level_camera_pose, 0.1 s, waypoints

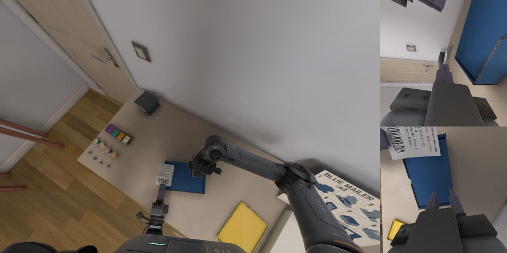R 14 753 66, -21 98 2, 9 0 100, 30. L -140 772 -27, 9 17 98, -2 98 -17, 0. Base. Head 5 69. Camera 1799, 0 93 36, 100 0 0
R504688266479598502509500600030 L465693243509517598498598483000 B500500500 E500500

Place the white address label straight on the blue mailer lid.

R504688267479598502507500600030 L489698241510518598498598482000 E501500
